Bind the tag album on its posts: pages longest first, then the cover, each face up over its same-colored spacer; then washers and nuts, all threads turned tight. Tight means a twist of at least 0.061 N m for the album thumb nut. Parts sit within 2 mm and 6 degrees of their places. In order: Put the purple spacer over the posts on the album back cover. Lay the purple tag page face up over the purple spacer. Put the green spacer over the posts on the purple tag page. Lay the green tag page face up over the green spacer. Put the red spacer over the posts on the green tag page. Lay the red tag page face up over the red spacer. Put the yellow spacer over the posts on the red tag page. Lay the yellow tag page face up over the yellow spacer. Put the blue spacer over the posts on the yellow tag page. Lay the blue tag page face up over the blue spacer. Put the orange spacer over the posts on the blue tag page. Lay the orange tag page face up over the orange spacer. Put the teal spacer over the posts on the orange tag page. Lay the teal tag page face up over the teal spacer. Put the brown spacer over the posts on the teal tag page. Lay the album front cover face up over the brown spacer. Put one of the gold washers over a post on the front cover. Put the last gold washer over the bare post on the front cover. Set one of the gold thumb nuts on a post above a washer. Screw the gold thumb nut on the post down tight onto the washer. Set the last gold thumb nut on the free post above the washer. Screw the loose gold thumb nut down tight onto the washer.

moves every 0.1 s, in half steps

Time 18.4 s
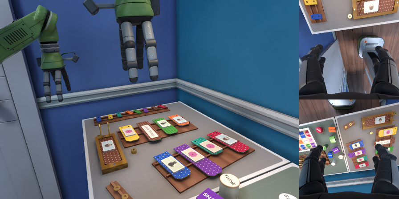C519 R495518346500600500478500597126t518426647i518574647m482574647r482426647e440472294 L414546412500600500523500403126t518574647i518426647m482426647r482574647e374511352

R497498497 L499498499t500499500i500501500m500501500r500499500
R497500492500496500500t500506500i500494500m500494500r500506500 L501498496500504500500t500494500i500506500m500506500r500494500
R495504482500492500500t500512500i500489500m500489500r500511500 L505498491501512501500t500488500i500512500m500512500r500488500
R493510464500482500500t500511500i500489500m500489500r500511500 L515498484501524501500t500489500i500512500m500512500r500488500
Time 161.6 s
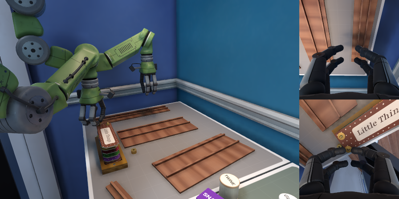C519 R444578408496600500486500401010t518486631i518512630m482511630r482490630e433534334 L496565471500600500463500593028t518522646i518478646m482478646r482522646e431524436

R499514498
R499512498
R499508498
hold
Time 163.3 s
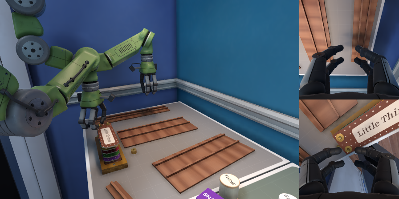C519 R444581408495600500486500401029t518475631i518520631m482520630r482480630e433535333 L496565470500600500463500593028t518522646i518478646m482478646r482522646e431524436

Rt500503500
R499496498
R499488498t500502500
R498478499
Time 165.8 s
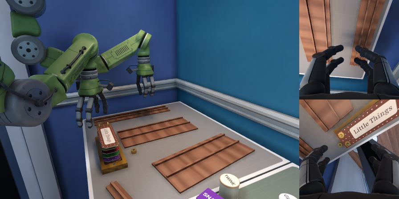C519 R445569406495600501478500402107t518439647i518562647m482563647r482438647e434530334 L491567466500600500450500587028t518522646i518478646m482478646r482522646e427526433

R529484456499550498500t500505500i500489500m500490500r500511500e498498487 L430530440500450500500e425530457
R536490446498564499500t500505500i500489500m500489500r500511500 L420532431500442500500
R540494441498570499500t500505500i500488500m500489500r500512500 L415534427500438500500
R542494441499570498500t500506500i500488500m500489500r500511500 L415536427499438502500
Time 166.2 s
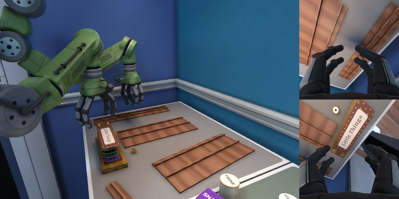C519 R453567395497600502438499421087t518446647i518549647m482550647r482452647e432531327 L475574452501600501420500560028t518522646i518478646m482478646r482522646e410533424

R541496443497570497500t500507500i500488500m500489500r500512500 L415538426498438501500
R541496443497570497500t500508500i500488500m500489500r500512500 L415536426498438501500
R541496443496570499500t500508500i500488500m500488500r500512500 L415536427498438501500
R541494445498570499500t500509500i500488500m500488500r500512500e476464468 L415536427499440502500e444514484
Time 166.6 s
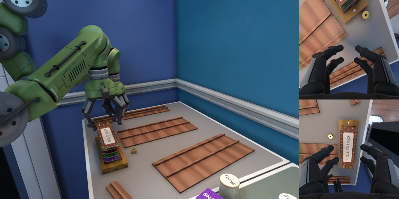C519 R462566384498600501408499461063t518456647i518534647m482536647r482465647e429531320 L458581437500600500402500520028t518522646i518478646m482478646r482522646e389539416

R540494447497568497500t500509500i500488500m500488500r500512500 L419534429500444500500e398508485
R537494450497564497500t500511500i500489500m500488500r500511500 L424532432501446498500
R531496457499554498500t500512500i500495500m500494500r500506500 L437526444498454499500
R524496467499542498500t500512500i500496500m500494500r500504500 L457520461498466501500
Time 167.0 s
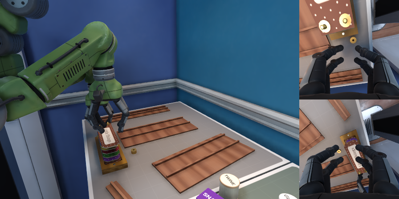C519 R469565374500600501400500502039t518469647i518524647m482525647r482477647e425527317 L443587425500600500401500485028t518522646i518478647m482478646r482522646e370540415

R519498476498530499500t500502499i500497499m500497499r500503499 L475520478498480501500
R513500485498518499500t500502499i500493498m500492498r500507498 L489520488
R506500493498508499500t500503500i500499500m500499500r500501500 L497512495
Ri500501501r500499501 L501504498500500500500
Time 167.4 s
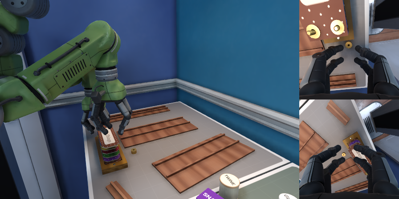C519 R471565371500600500401500514030t518474646i518520646m482520646r482480646e424528316 L441590422500600500402500479028t518522646i518478647m482478646r482522646e365539417

R498500499500500500500t500504501i500503501r500497501
R498500499t500501499i500499499m500498499r500501499
Rt500502500i500501500m500501500r500499500
Rm500501500
L499500502
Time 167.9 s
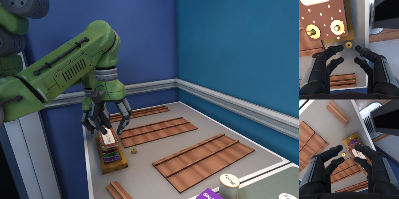C519 R471565371500600500401500514028t518477647i518521646m482522646r482479646e424527316 L441590423500600500402500479028t518522646i518478647m482478646r482522646e366540417

R501500502
hold
L500500500
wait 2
L501508498
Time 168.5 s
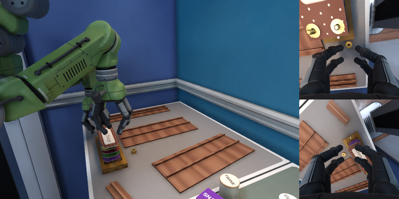C519 R471565372500600500401500514028t518478647i518522647m482522646r482478647e424528317 L441590423500600500402500479028t518522646i518478647m482478646r482522646e366540416

L502516499
L502520499
L502520499
L500520500
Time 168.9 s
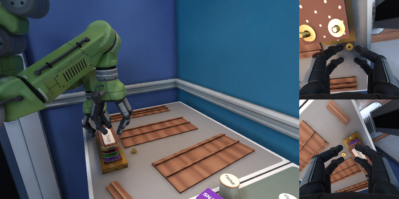C519 R471565372500600500401500514028t518478647i518522647m482522646r482478647e424528317 L442594422500600500402500479028t518522646i518478647m482478646r482522646e366540417

L500516500
L498508499
hold
hold
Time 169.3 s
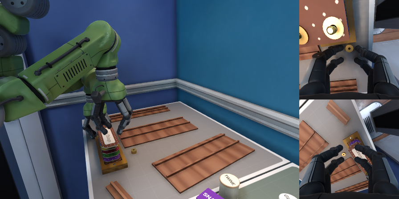C519 R471565372500600500401500514028t518478647i518522647m482522646r482478647e424528317 L442596423500600500402500479028t518522646i518478647m482478646r482522646e365540417

L500500500t500495500i500505500m500505500r500495500
hold
Lt500495500i500505500r500495500
Lt500499500i500501500m500501500r500499500
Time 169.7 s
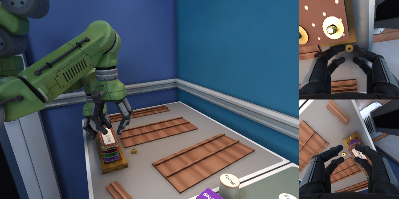C519 R471565372500600500401500514028t518478647i518522647m482522646r482478647e424528317 L442596423500600500402500479018t518517647i518483647m482483646r482517646e365540417

Lt500497499i500505499m500505499r500495499
Lt500497499
L500496500
L500488500t500496499i500504499m500503499r500497499
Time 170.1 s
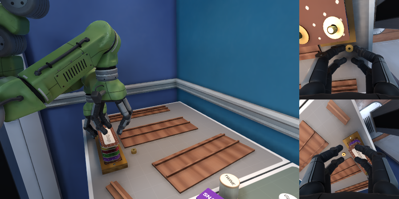C519 R471565372500600500401500514028t518478647i518522647m482522646r482478647e424528317 L442596423500600500402500479016t518516646i518484646m482487646r482513646e365540417

L501474498
L501458498i500505498
L510438495
L522422488
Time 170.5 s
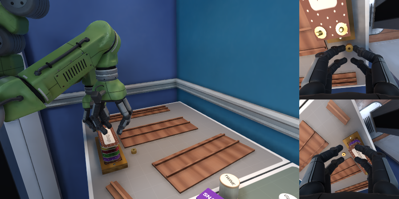C519 R471565372500600500401500514028t518478647i518522647m482522646r482478647e424528317 L443586422500600500402500479015t518516646i518484646m482488645r482512645e367540417

L535420479
L547430474
L550446473
L545464473
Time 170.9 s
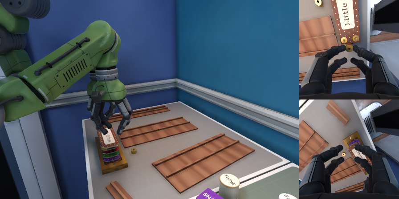C519 R471565372500600500401500514028t518478647i518522647m482522646r482478647e424528317 L452573417500600500402500479015t518516646i518484646m482488645r482512645e379537420

L533484480
L515502490
L505510497
Le487480502
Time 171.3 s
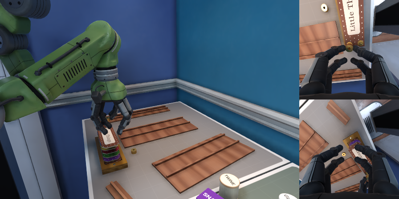C519 R471565372500600500401500514028t518478647i518522647m482522646r482478647e424528317 L455573415500600500402500479015t518516646i518484646m482488645r482512645e384537420

hold
hold
L498506499
L496514499
L498516499
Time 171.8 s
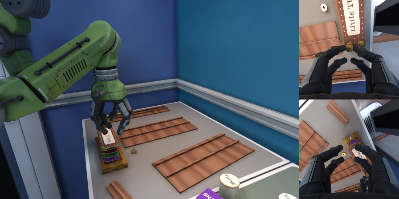C519 R471565372500600500401500514028t518478647i518522647m482522646r482478647e424528317 L455574415500600500402500479015t518516646i518484646m482488645r482512645e383539420

L498512499e496502501
Le496498501
hold
hold
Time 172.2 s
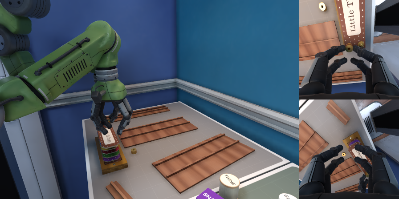C519 R471565372500600500401500514028t518478647i518522647m482522646r482478647e424527317 L455576415500600500402500479015t518515646i518484646m482488645r482512645e383539420

L502500501500514500500t500494498i500509497m500505498r500495498
L504500501500534500500t500490497i500515495m500510496r500490496
L510500501500566500500t500490496
L515500498500596500500i500514495
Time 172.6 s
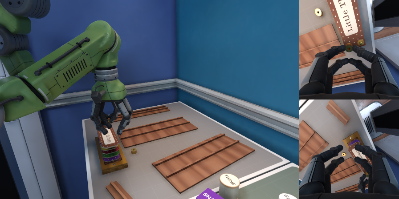C519 R471565372500600500401500514028t518478647i518522647m482522646r482478647e424527317 L456576415500600500400500503014t518514646i518485646m482494643r482506643e384538420

L516500494500612500500t500493497i500511496m500502499r500498499
L515500492501616498500t500494498i500509497m500500501r500500501
L513500489501618498500t500495499i500508498m500499501r500501501
L510500486501618498500i500507498m500498501r500502501
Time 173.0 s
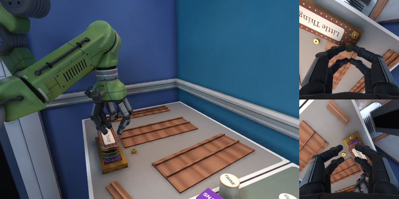C519 R471565372500600500401500514028t518478647i518522647m482522646r482478647e424527317 L459576413500600500434500575014t518515646i518485646m482492644r482507644e386535420

L507500483502616501500t500496499i500506499m500498501r500502501
L505500483502616501500t500497499i500505499m500497501r500503501
L501500482500616500500t500498499i500504499m500496501r500504501
L497500482498616499500i500503499m500496501
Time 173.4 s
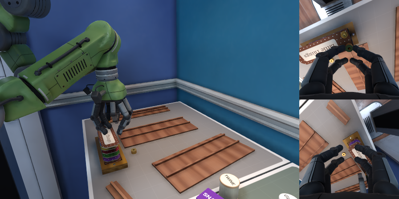C519 R471565372500600500401500514028t518478647i518522647m482522646r482478647e424527317 L461576410500600500511500599015t518515647i518484647m482490645r482510645e387531421

L493500481500616500500t500498499r500503501
L490500485501618498500t500498499i500502499m500498501r500502501
L487500486500618500500t500497499i500504498m500501500r500499500
L484500489500616500500t500496498i500506498m500503499r500497499
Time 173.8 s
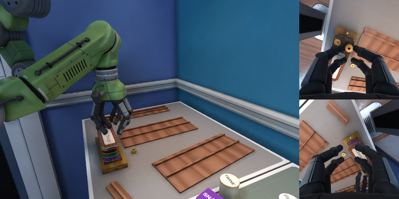C519 R471565372500600500401500514028t518478647i518522647m482522646r482478647e424527317 L459576407500600500581500559016t518515647i518484647m482487646r482513646e385528422

L481500493500616500500t500495498i500508497m500504498r500496498e482494505
L482500497498612499500i500508498e482506505
L484500499500598500500t500494498i500508497m500503499r500497499e484506504
Re500498500 L487500502500576500500t500493498i500510497m500503499r500497499e489506503
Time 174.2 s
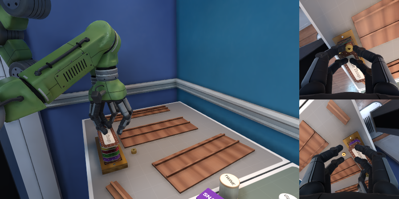C519 R471565372500600500401500514028t518478647i518522647m482522646r482478647e424528317 L455576406500600500599500486015t519515646i518485646m482491644r482509644e382527423

L493500502500544500500m500503499r500497499e494504500
L498500501500516500500i500509497
Lt500495498i500508497m500500501r500501500
L500500500500500500500t500496498i500506498m500498501r500502501
Lt500497499i500504499
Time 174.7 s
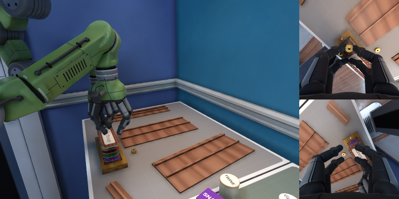C519 R471565372500600500401500514028t518478647i518522647m482522646r482478647e424527317 L455576406500600500594500466015t519515646i518484647m482491644r482508644e381528424

Lt500499500i500501500m500500499r500500501
L500500500500496500500t500501500i500499500r500499499
L500500500500490500500t500501500m500500499r500500499
L504500499500476500500t500502500i500498500m500498500r500502499
L511500499500438500500t500502500i500498500m500497500r500503500
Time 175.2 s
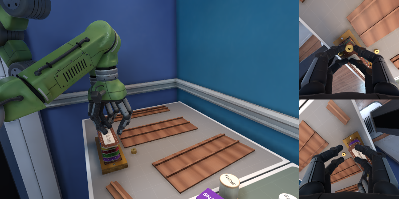C519 R471565372500600500401500514028t518478647i518522647m482522646r482478647e424527317 L455576406501600500597499474018t519517647i518483647m482491643r482508643e381528423

L515500500500398500500i500498500
L516500503500378500500m500496501r500505501
L517500507500376500500m500494502r500506502
L516500511500376500500m500494503r500506503
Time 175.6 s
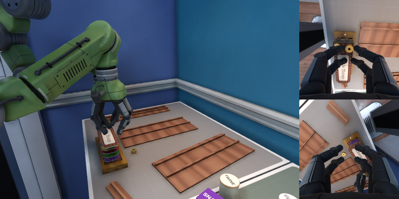C519 R471565372500600500401500514028t518478647i518522647m482522646r482478647e424527317 L459576407500600500581500559021t519518647i518481647m482486645r482514645e386534422

L513498512500374500500m500495502r500505502
L508500515500374500500m500497501e510510495
L505500518500376500500e503500497
L501500519500376500500r500501500e499496498
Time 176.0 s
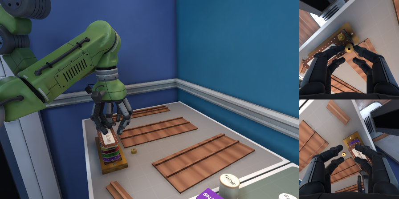C519 R472565372500600500401500514028t518478647i518522647m482522646r482478647e424527317 L460576410500600500516500599022t519518647i518481647m482482646r482518646e388535421

L497498518500376500500m500499500e497500497
L493500517500376500500e492500498
L489500516500374500500e486498498
L486500513500374500500e484498499
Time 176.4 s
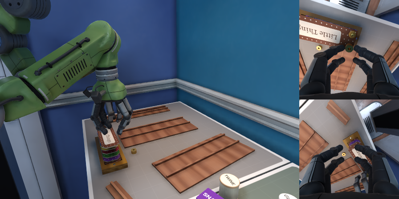C519 R471565372500600500401500514028t518478647i518522647m482522646r482478647e424527317 L459576413500600500433500575022t519518647i518481647m482481646r482518646e386535420

Re500498500 L483500510500374500500e484504499
L481500507501376498500
L480498503500376500500e483506501
L482498499500382500500
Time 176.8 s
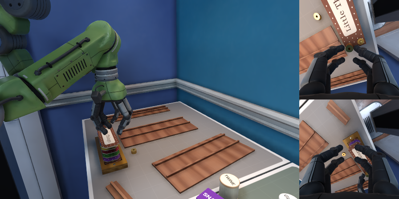C519 R471565372500600500401500514028t518478647i518522647m482522646r482478647e424527317 L456576415500600500400500495022t519518647i518481647m482481646r482518646e383537420

L485500496500396500500
L491502495500436500500
L497500497500474500500
hold
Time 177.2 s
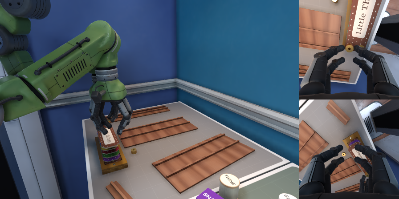C519 R471565372500600500401500514028t518478647i518522647m482522646r482478647e424527317 L454576414500600500415500448022t519518647i518481647m482481646r482518646e381538421

hold
L500500500500502500500t500497500i500503500m500502500r500498500
L499500502500504500500t500498499i500503499
L499500502500512500500t500494498i500509497m500508498r500491498
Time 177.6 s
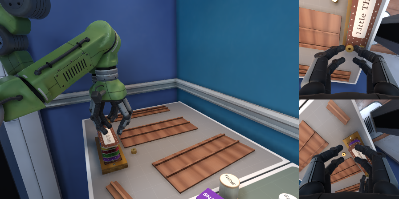C519 R471565372500600500401500514028t518478647i518522647m482522646r482478647e424527317 L454576414500600500414500449018t519517647i518483647m482483646r482517646e381538421

L502498501500526500500t500489496i500515494m500515495r500485494
L510498503500564500500t500487495i500519492m500518492r500482492
L515500504500600500500m500513494
L518500501500620500500t500487495i500519492m500509496
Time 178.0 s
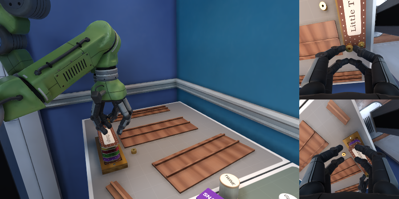C519 R471565372500600500401500514028t518478647i518522647m482522646r482478647e424527317 L456576415500600500401500488013t519515646i518485646m482494642r482506642e383537420

L518498497500624500500i500518493m500508497r500492497
L517498492500626500500t500488495i500517493m500507497r500493497e510476501
L516498488500626500500t500489496i500516494m500506498r500494498
L513500485500626500500t500490496i500515494m500505498r500495498
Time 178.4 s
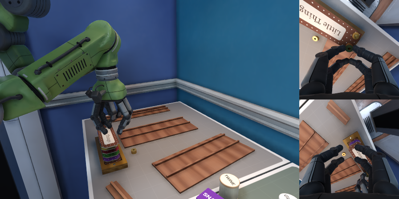C519 R472565372500600500401500514028t518478647i518522647m482522646r482478647e424526317 L459576414500600500428500570013t519514646i518485646m482494643r482506642e385532420

L507500481500624500500t500491497i500514495m500504499r500496499
L504498480500624500500i500513496m500503499r500497499
L500500479500626500500t500492497i500512496m500502499r500498499
L495500480498626499500t500493497i500510496m500501499r500499499
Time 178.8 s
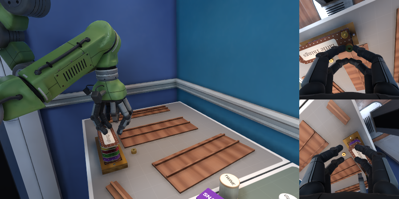C519 R472565372500600500401500514028t518478647i518522647m482522646r482478647e424527317 L461576410500600500509500600014t519515646i518485646m482493643r482506643e386529421

L490500483498624499500t500494498i500509497m500499500r500501501
L488500484500624500500i500507498m500499501r500501501e488492505
L485500487500624500500t500494498m500499501r500501501e488502507
L482500491500624500500e486506506
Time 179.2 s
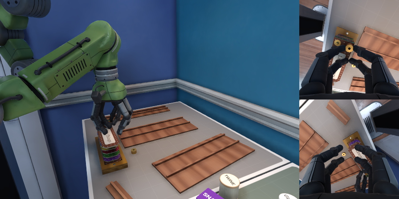C519 R471565372500600500401500514028t518478647i518522647m482522646r482478647e424527317 L459576407500600500583500556014t519515647i518485646m482492644r482508644e385527422

L481500494500624500500t500495498m500499500r500501500e484504506
L482500499500618500500i500506498m500498501r500502501e484504506
L483500501500604500500t500496499i500505498m500497501r500503501e484500504
L489500503500566500500e489500501
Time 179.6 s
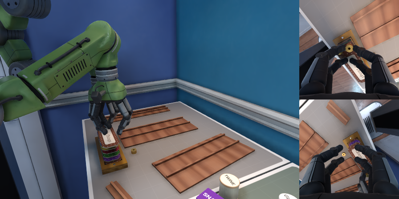C519 R471565372500600500401500514028t518478647i518522647m482522646r482478647e424527317 L455576406500600500597500477015t519515647i518485647m482490645r482509645e381528423

Lm500499500e496500501
hold
hold
L500500500t500498499i500503499
L500500500500496500500t500501500i500501500
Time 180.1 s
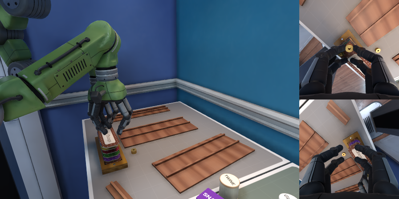C519 R471565372500600500401500514028t518478647i518522647m482522646r482478647e424527317 L454576406500600500594500466015t519515647i518484646m482489645r482510645e381528424

L502500501500488500500i500499500m500499500r500501500
L504500499500474500500t500502500i500498500m500498500r500502500
L509500498500438500500t500502500i500497500m500497500r500503500
L515500498500400500500t500502500m500497500r500503500
